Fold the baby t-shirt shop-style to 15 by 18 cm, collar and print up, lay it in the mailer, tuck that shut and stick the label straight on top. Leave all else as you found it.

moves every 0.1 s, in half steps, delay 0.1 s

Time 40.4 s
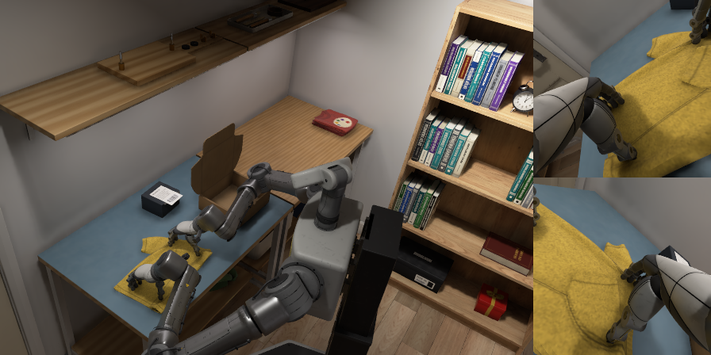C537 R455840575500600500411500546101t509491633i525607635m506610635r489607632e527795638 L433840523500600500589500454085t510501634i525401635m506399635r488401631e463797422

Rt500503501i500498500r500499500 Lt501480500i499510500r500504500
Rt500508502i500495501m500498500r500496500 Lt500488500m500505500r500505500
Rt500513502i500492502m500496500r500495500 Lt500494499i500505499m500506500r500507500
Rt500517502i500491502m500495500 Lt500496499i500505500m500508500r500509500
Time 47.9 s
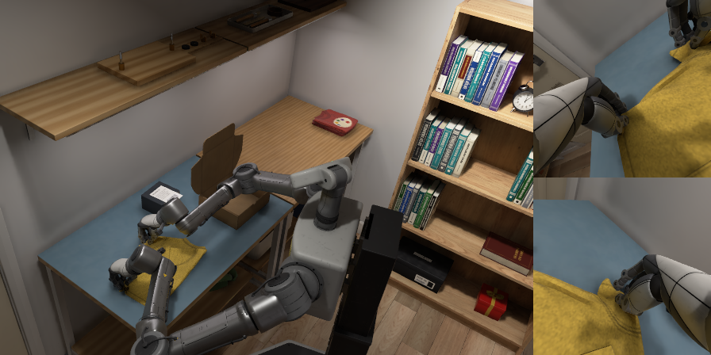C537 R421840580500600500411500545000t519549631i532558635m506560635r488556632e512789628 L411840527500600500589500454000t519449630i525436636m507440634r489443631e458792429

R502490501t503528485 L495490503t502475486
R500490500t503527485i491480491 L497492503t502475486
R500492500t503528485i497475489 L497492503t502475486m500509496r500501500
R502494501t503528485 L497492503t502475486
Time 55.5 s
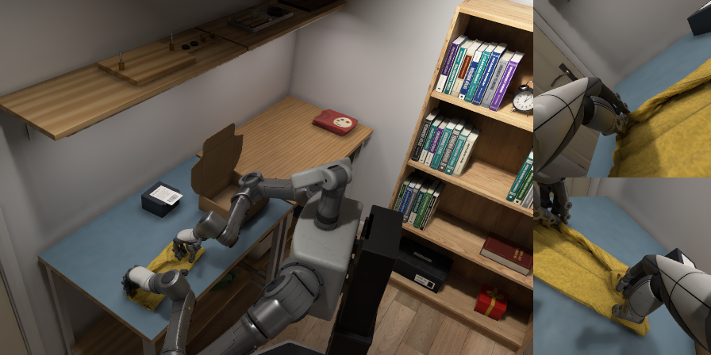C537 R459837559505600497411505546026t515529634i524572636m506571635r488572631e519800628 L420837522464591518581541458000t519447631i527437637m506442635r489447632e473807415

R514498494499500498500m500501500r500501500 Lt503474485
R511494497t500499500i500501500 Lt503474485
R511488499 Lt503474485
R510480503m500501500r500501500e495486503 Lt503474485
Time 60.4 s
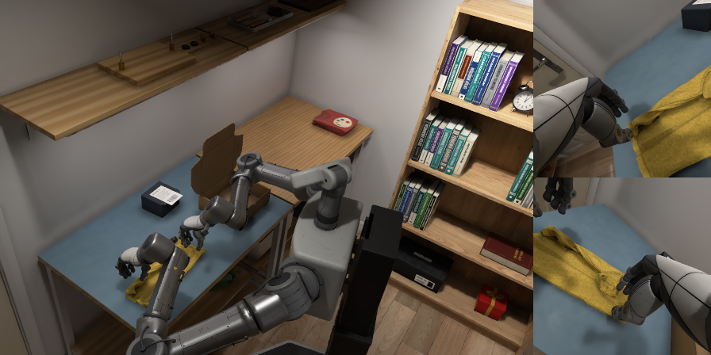C537 R464821561505600497410506543032t515527634i524575636m506575635r488576631e514780635 L422817519499600500587501450033t515474634i525424635m506424635r488424632e458779417

R483486493501482504500 L473462465500524500500
R482488490501482504500 L477464466500524500500t500502500i500498500m500498500r500498500
R481490488501482504500 L479468467500522500500t500502500
R481494486501484504500 L481476465500522500500t500503500i500498500m500498500r500498500e509460469
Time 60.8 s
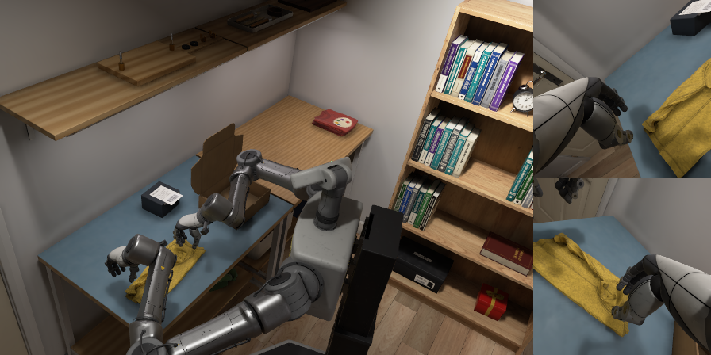C537 R460818559503600499405503530032t515527634i524575636m506575635r488576631e514778635 L416809512500600500577500436038t514476634i525422635m506422635r488421632e460771409

R481494486500482506500 L486482464500524500500t500502500e511464470
R482496484501476504500 L488486463500526500500t500502500i500498500m500498500r500498500
R478498481499472502500 L490490462500530500500i500498500m500498500r500498500
R478500477500470500500 L490492462500532500500t500502500i500498500m500498500r500498500
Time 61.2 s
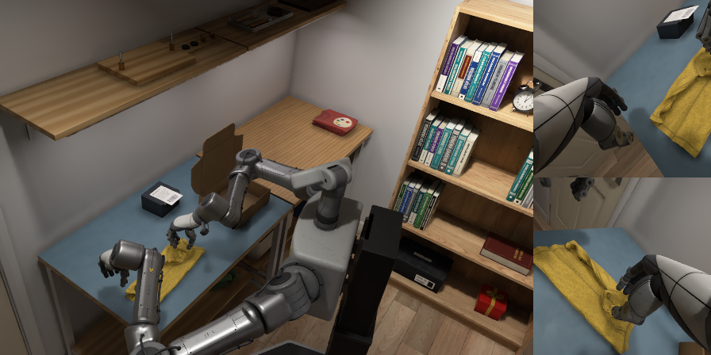C537 R456818556500600500402500517032t515527634i524575636m506575635r488576631e513777635 L413806505500600500565500424042t514479634i525420635m506420635r488419632e462766403

R476500470499470502500 L489492461500530500500
R474498467499468502500 L489492459500530500500t500502500i500498500m500498500r500498500
R473498465498468501500e486488490 L491492460498530499500
R473500463498470499500 L492492462498532499500t500502500i500498500m500498500r500498500
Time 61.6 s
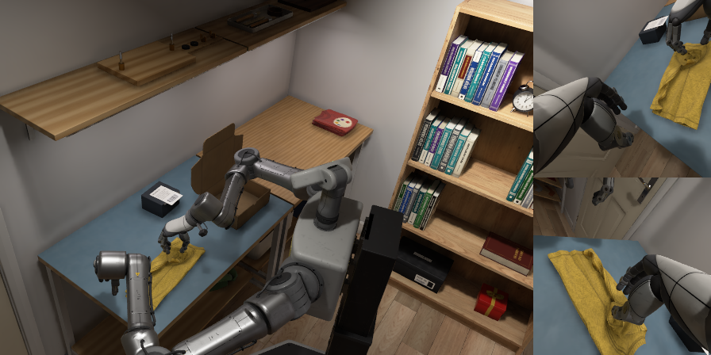C537 R449818549500600501400500492032t515527634i524575636m506575635r488576631e510774633 L410805495500600500544500410047t513481634i525417635m506417635r488417632e466760397

R474502461500470500500 L492494464500532500500
R474502461499468502500 L493496467500532500500t500502500m500499500r500498500
R476500462498468501500 L495496469500530500500i500499500m500499500
R477500464498470501500 L497494474500532500500t500502500i500498500m500498500
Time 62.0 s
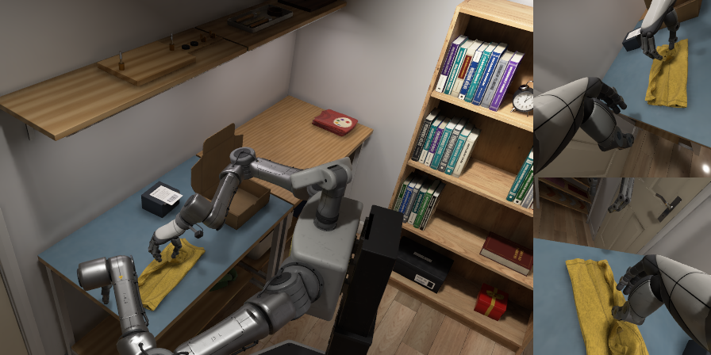C537 R443819541500600501405500469032t515527634i524575636m506575635r488576631e506772629 L408804487499600500522500402050t513482634i525416635m506416635r488415632e468758395

R477500464498470501500 L498496479500532500500r500499500
R479502467500468500500 L499500483498530499500t500502500i500498500m500498500r500498500
R481504467500468500500 L500502485498528499500
R480504469499470502500 L501504488500528500500t500502500i500498500m500498500r500498500
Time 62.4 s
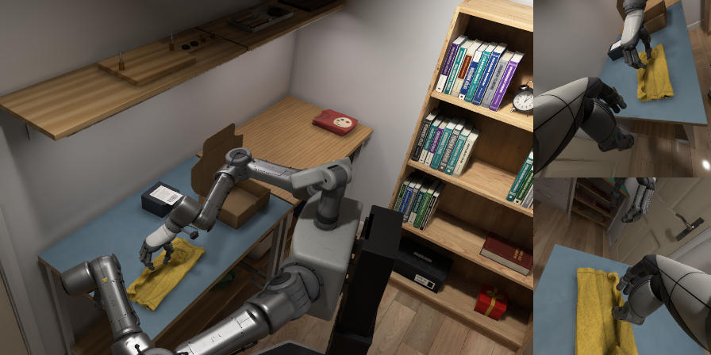C537 R439819534500600501413500450032t515527634i524575636m506575635r488576631e503771625 L407804483500600500502500400054t513484634i525414635m506414635r488414632e467759396

R482506468498470501500 L501508488500528500500m500499500
R482508468498470501500e477484472 L503512488498528499500t500502500i500498500m500498500r500498500
R482512468498470499500e479484473 L503512488498528499500m500499500
R484512470500470500500 L503510490498528499500t500502500i500498500m500498500r500498500
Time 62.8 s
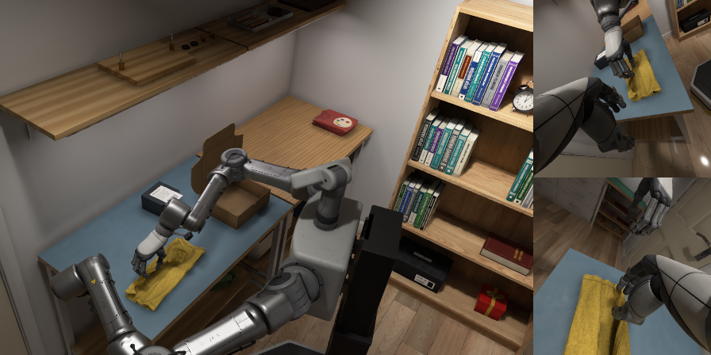C537 R434822526500600500429500430032t515527634i524575636m506575635r488576631e497767618 L407807480500600500478500402058t513486634i525412635m507412635r488411632e464761400

R487512473499470502500 L502508492500528500500m500499500
R488512478499470502500 L504506495500526500500t500503500i500498500m500498500r500498500
R491512481500472500500 L502502499500526500500m500498500
R494512484500480500500 L502500501498516499500
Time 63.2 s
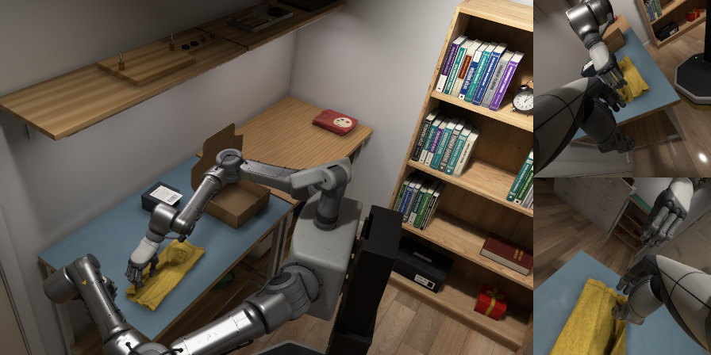C537 R430824520500600500444500417032t515527634i524575636m506575635r488576631e494766614 L407809478500600501461500408061t512488634i525410635m507411635r488410631e463763403

R496514486
R495516488500496500500 L504498501
R497516491
R498518493499496502500
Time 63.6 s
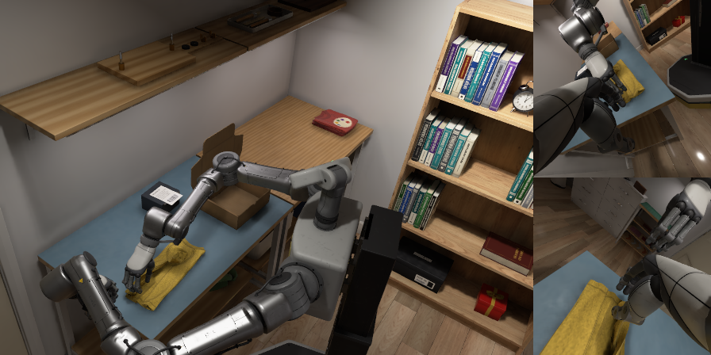C537 R428828517500600501453501412032t515527634i524575636m506575635r488576631e492767609 L407809478500600500454500411064t512489634i525410635m507409635r488409631e461763405

R500518494
R501512498
hold
hold
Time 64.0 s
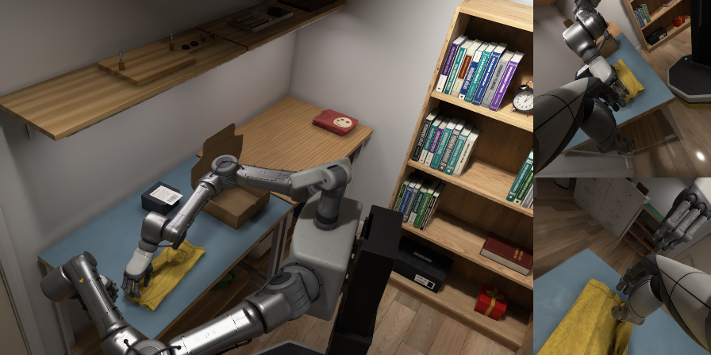C537 R428832516500600500454500411032t515527634i524575636m506575635r488576631e492769608 L407809478500600500455500411064t512489634i525410635m507409635r488409631e461763405

hold
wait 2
L503498503
hold
hold
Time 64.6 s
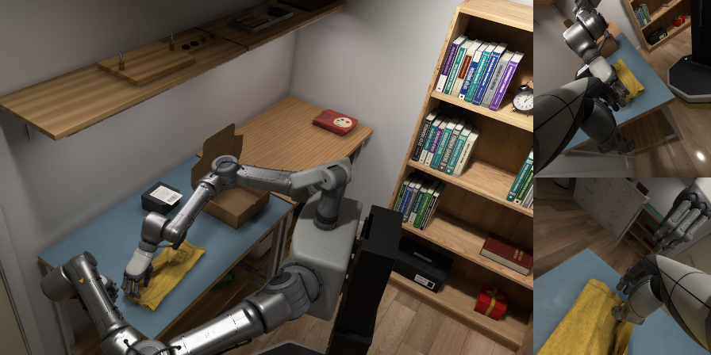C537 R428832515499600500454500411032t515527634i524575636m506575635r488576631e492769608 L407809478500600500455500411064t512489634i525410635m507409635r488409631e461763405

hold
R504508501
R506516502t500499500i500501500m500501500
R506520500
R504518499499500498500r500501500
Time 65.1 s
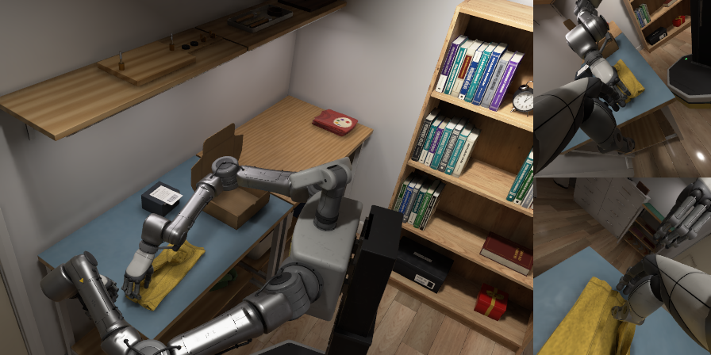C537 R428834516499600500454500411033t515526634i524575636m506575635r488576631e492770608 L407809478500600500455500411064t512489634i525410635m507409635r488409631e461763405

R504518499t500499500
R504516501
R504514501
R502512501
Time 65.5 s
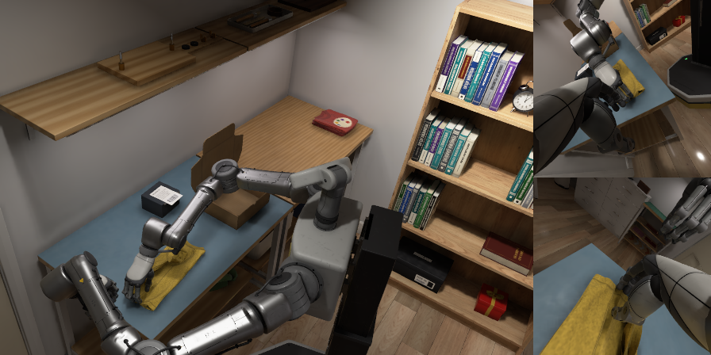C537 R429839515501600500454500411034t514526634i525576636m506576635r488577631e492773607 L407809478500600500455500411064t512489634i525410635m507409635r488409631e461763405

R502512501
R501510502
R503506503
hold
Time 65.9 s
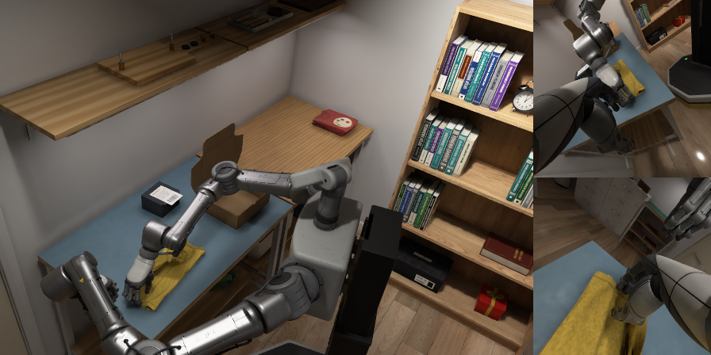C537 R429840515500600500454500411034t514525634i524575636m506576635r488577631e493775607 L408809478500600500455500411064t512489634i525410635m507409635r488409631e461763405

L501498502
hold
Rt500501500i501498500m500499500r500498500
Rt500504499i500498499r500495500
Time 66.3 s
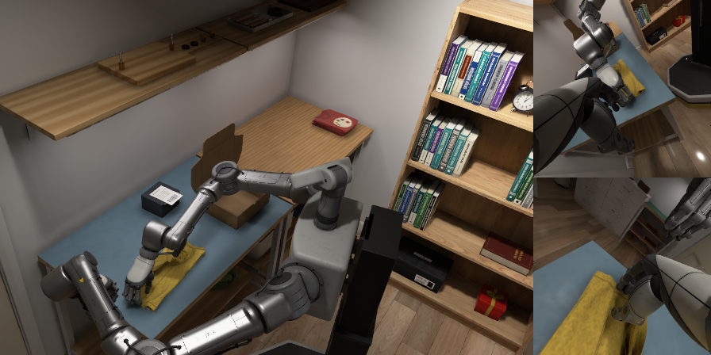C537 R429840515500600499454500411034t514526634i524576636m506576635r488577631e493775607 L407809478500600500455500411064t512489634i525410635m507409635r488409631e461763405

Rt501513497i500492498m500497499r500494500
Rt502522494i499488497m500494498
Rt502525492i499486496m500493498
R502500501t502526489i498485495m500492498r500498500
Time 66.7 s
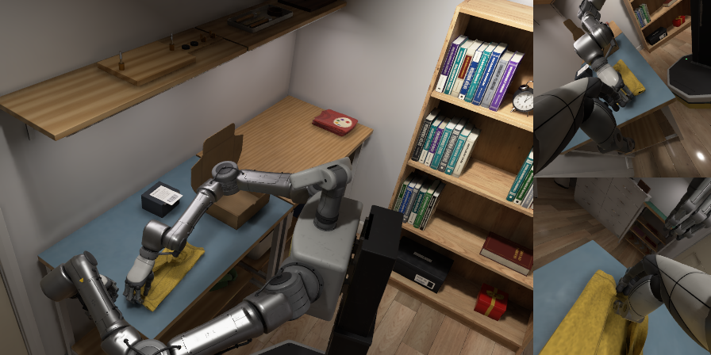C537 R429841515501600500454500411005t518545629i524563632m506570633r488571631e493775607 L407809478500600500455500411064t512489634i525410635m507409635r488409631e461763405

Rt501518492i499489496m500493498r500496500
Rt500515493i499488496m500493498r500496500
Rt500516493i498486496m500494499r500496500
Rt500516493i498485495m500495500r500496500
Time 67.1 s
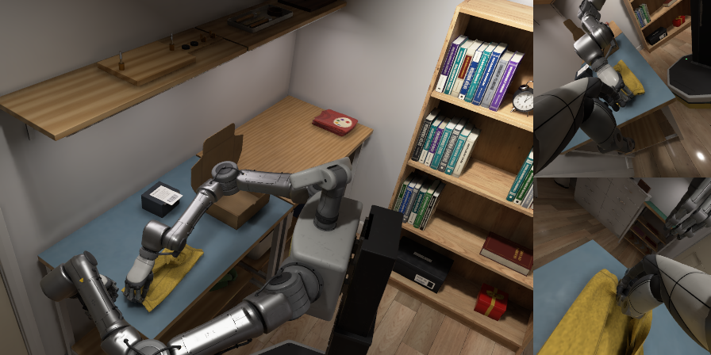C537 R428841515501600500454500411000t519551627i525563633m506563631r488567631e493775606 L407809478500600500455500411064t512489634i525410635m507409635r488409631e461763405

Rt501516492i498484494m500495499r500496500
Rt501517491i498482493m500495499r500495500
Rt501518491m500495499
Rt501518491i497482493m500495499r500497500
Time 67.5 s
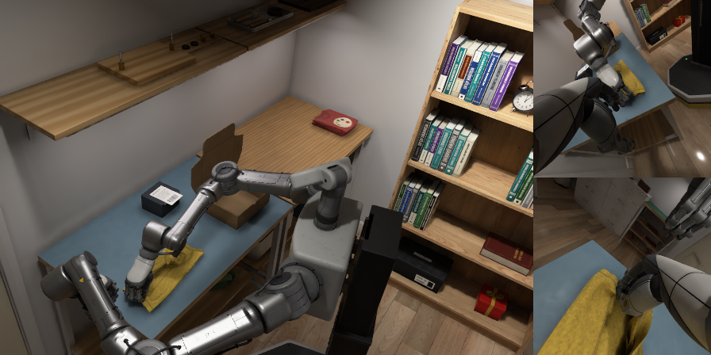C537 R428841515501600500454500411000t519553628i526562634m506559632r488561632e493775606 L407809478500600500455500411064t512489634i525410635m507409635r488409631e461763405

Rt501519490i496481492m499495498r500498500
Rt501519490m499494498r500498500
Rt501520490i496480492r500498500
Rt501520489
Rt502521489i496479491m500495498r500498500
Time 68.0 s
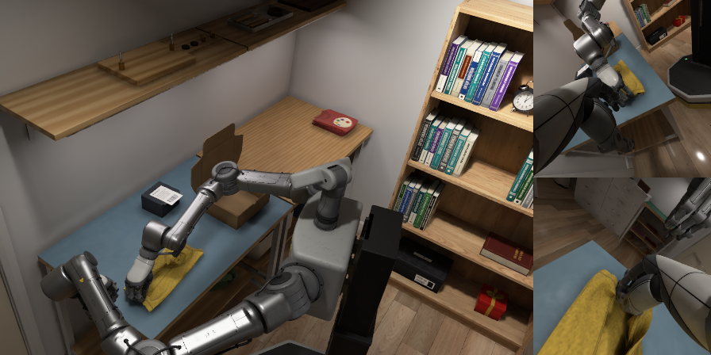C537 R428841515501600500454500411000t519553629i526561635m506557633r488558632e493775607 L407809478500600500455500411064t512489634i525410635m507409635r488409631e461763405

Rt501520489m500495498r500498500
Rt501517491i493483492m500496499r500498500
R504494501t501515492i491486494r500498500
R504488501t496483508i495501502m501506505r500497500
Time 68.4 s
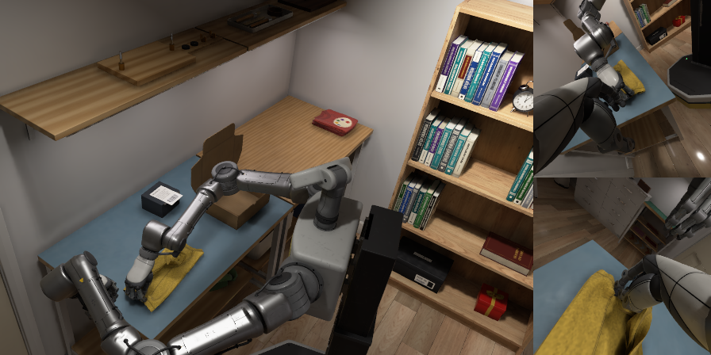C537 R428841515501600500454500411000t521560627i528559634m506552631r488556632e493775606 L407809478500600500455500411064t512489634i525410635m507409635r488409631e461763405

R502486501t497488507i498495500m501504505r500495500
R502482501i499492499m501501503
R504480501t499496503i499491498m500497501
R504480501t500499502i499491498m500496500
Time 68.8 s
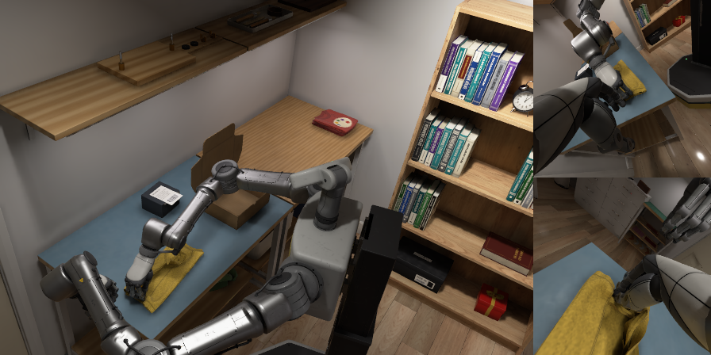C537 R429838515501600500454500411000t519550633i526560637m506554635r488551632e492774607 L407809478500600500455500411064t512489634i525410635m507409635r488409631e461763405

R502486501t501509496i497488496m500497498
Rt503524488i494480492m499492495e497490497
Rt505536480i492474488m499489494
Rt504534481m499489494
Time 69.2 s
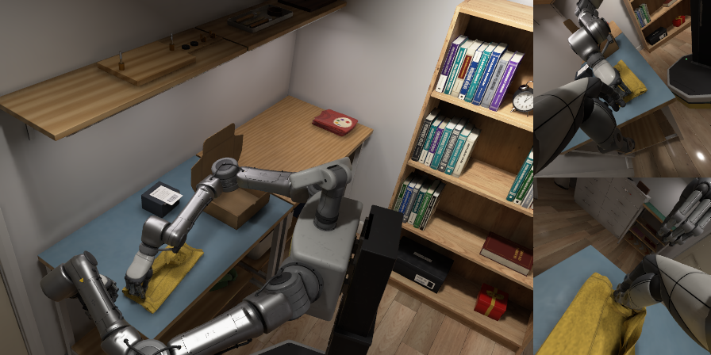C537 R429836515501600500454500411000t519551633i522560637m506551634r488551632e492772607 L407809478500600500455500411064t512489634i525410635m507409635r488409631e461763405

Rt504534481i497471487
Rt504531482i493472487m500497498
Rt504531482
Rt504531482
Rt504531482
Rt504531482
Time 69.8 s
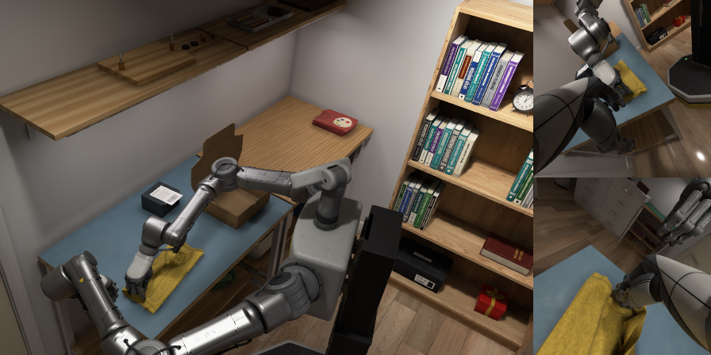C537 R429836515501600500454500411000t519554633i527559637m506544631r488551632e492771607 L407809478500600500455500411064t512489634i525410635m507409635r488409631e461763405

Rt504531482
Rt504531482
Rt504531482
Rt504531482
Rt504531482
Rt504531482
Rt504531482
Rt504531482
Rt504531482
Rt504531482
Rt504531482
Rt504531482
Rt504531482
Rt504531482
Rt504531482
Rt504531482
Rt504531482
Rt504531482
Rt504531482
Rt504531482
Rt504531482
Rt504531482
Rt504531482
Rt504531482
Rt504531482
Rt504531482
Rt504531482
Rt504531482
Rt504531482
Rt504531482
Rt504531482
Rt504531482
Rt504531482
Rt504531482
Rt504531482
Rt504531482
R502494501t503530483i493476489m499498499r500501500 L502500499502500499500t500499500
R502484501t501517491i495483493m500504501r500505500 L504508495509500497500
R502476501t499502498i496489496m501507503r500503500 L503516490515500492500m500501500r500501500
R504478501t498488502i498498498m501513504r500507500 L503522488517500491500
R503484503t498492502i498496498m501510504r500502500 L503522488517500491500i500501500
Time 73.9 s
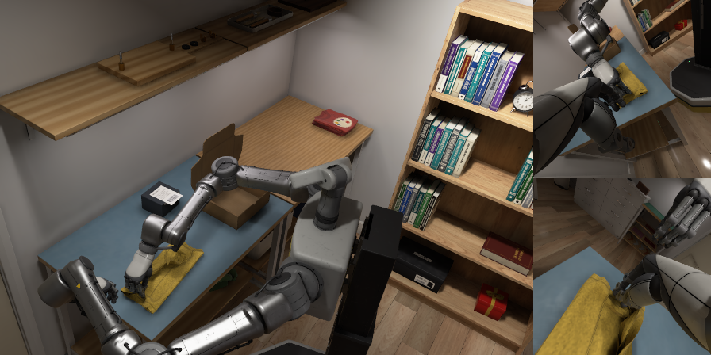C537 R428833515501600500454500411000t519554632i527560637m506546631r488554632e492770608 L408811477503600506455507411063t512489634i525410635m507409635r488409631e462765404

R508490509t498490502i499500499m501511504r500505500 L503522490517500491500t500499500m500501500
R512496516t499493502i499499499m500508503r500502500 L503520490519500491500r500501500
R517500528t498489501i499502499m500512503r500505500 L504520493519500491500
R522500538t499495501i499500500m500505502r500501500 L504524493517500491500t500499500i500501500
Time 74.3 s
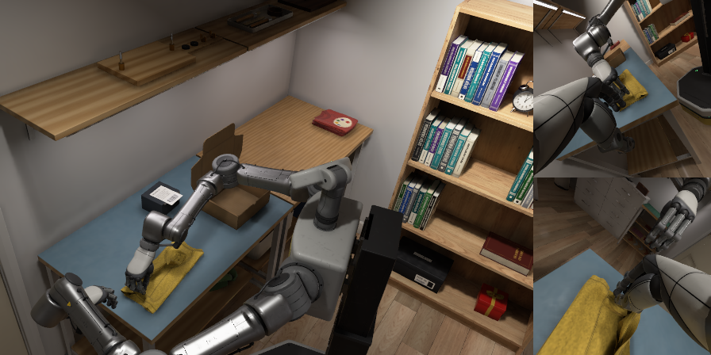C537 R430832518501600500454500411000t518545634i525559636m506557634r488559632e493769611 L408817475511597522456524414061t512488634i525410635m507410635r488410632e464772403

R528498546t499495500i500504500m500505501r500504500 L504524495517500491500t500494500i499504500m500502500
R529500548i500502500m500502500r500502500 L504524495517500491500t500498500i500502500r500501500
R531502549t499495500i500505500m500505500r500505500 L505522497517500492500t500496500i500503500
R530500546t500499500i500501500m500501500r500501500 L507524498515500492500t500501500i500500501m500501500r500502500
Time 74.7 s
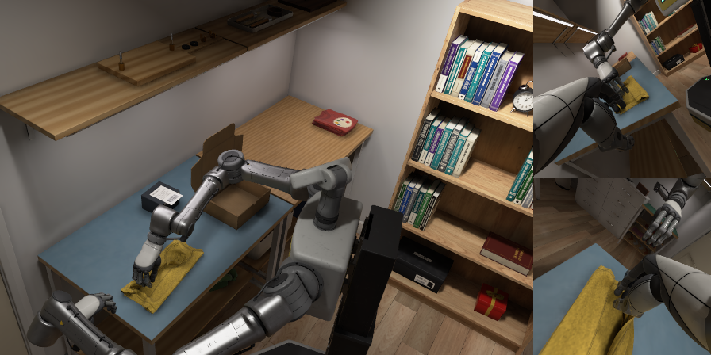C537 R434832526500600500454500411007t517539634i525562636m506562636r488563632e498769618 L408821475517593533458537417056t513485634i525413635m507412635r488411632e465777404

R527500543500500500500t499496500i500503500m500504500r500504500e523492534 L504524499515500492500m500501500
R522502538t500498500i500501500m500501500r500502500 L504526499515500492500t500501500m500501500
R517502528t499495500i500505500m500505500r500505500 L504526501515500492500t500499500i500501499m500501500r500501500
R513502519t499493500i500507500m500507500r500507500 L504526501515500492500t500499500i500500499r500502500
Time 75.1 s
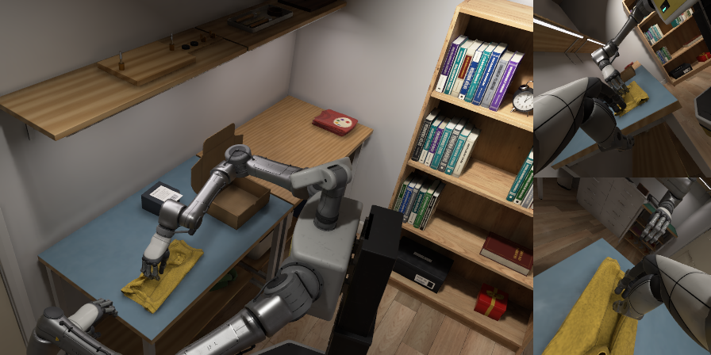C537 R440832536500600500454500411014t516535634i525565636m506566635r488567632e504768628 L409827475523587545461550423056t513485634i525413636m507413635r488412632e465784407

R506504508t499491500i500510500m500510500r500509500 L504526501515500492500t500495500i500503500m500502500
R503508503m500507500 L506526502515500492500t500498500i500502500m500502500r500502500
R502512501 L507526504514500494500t500496500
R502516501 L507526504514500494500t500501500m500501500
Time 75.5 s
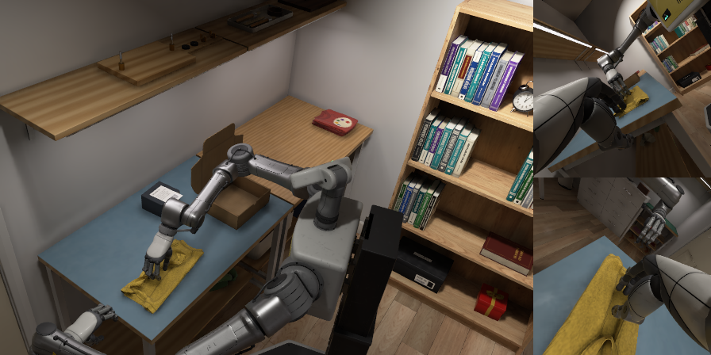C537 R441834537500600500454500411032t515527634i525575636m506575635r488575632e505768629 L410833475527580553464560429051t513482634i525415636m506415635r488414632e465789411

R504518501 L507526504515502492500t500501500m500501500r500501500e487514542
R504520501 L507528506515500492500t500501500r500502500
R502522501 L506526508515500492500t500495500i500502500m500501500
R502520501 L506524508512500493500t500499500i501500500
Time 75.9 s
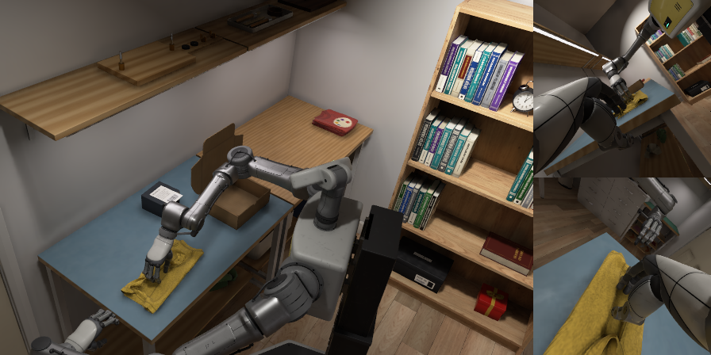C537 R441838537500600500454500411034t514526634i525576636m506576635r488576632e505772628 L411839476532571563468571437050t513482634i525416635m506416635r488416632e463794420

R504512501 L505512506i500501500r500499500
L505502504m500501500r500500499
hold
L504496499500500500500
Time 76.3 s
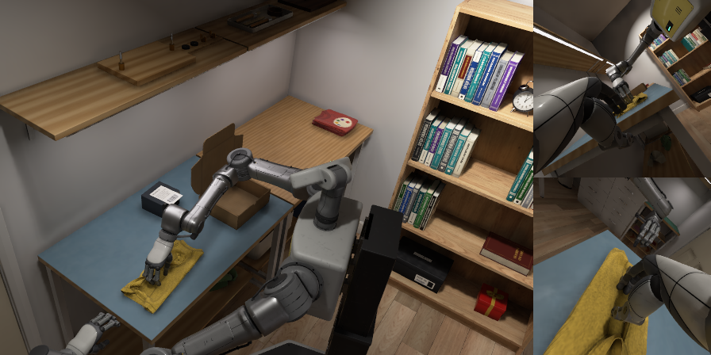C537 R441840537500600499454500411034t514526634i525576636m506576635r488576632e505773628 L411842477534567566469574440048t513481634i525417635m506416635r488416631e462795423

hold
Lr500500501
R502502501502500501500
Rt500499500
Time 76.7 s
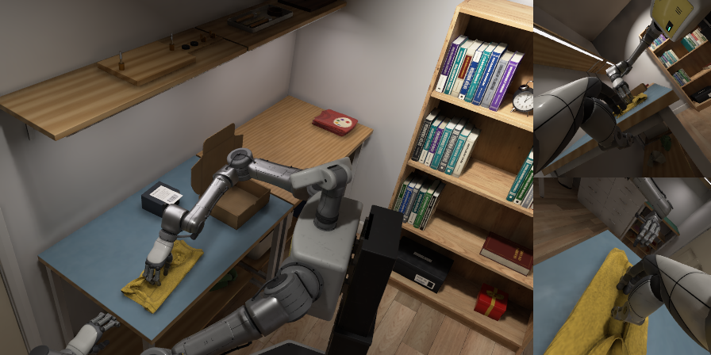C537 R441840537500600499454500411034t514526634i525576635m506576635r488576632e505773628 L411842477534567566469574441048t513481634i525417635m506417635r488416631e462795423

hold
R503502503 L506496502
hold
hold
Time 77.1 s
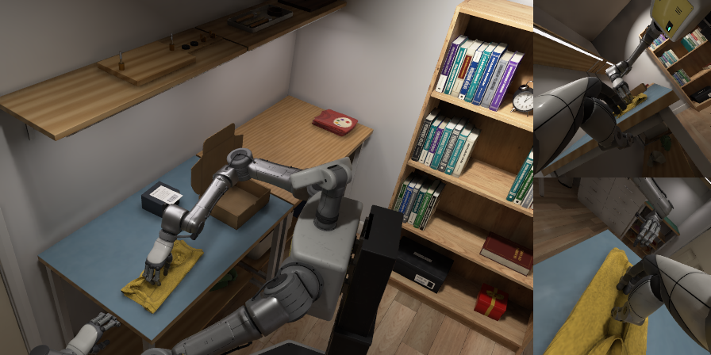C537 R441840537500600500454500411034t514525634i525576635m506576635r488576632e505773628 L411842477534567566469574441048t513481634i525417635m506417635r488417632e462795422

hold
R501502498
R500502494i501501500
R497502491
R497502489
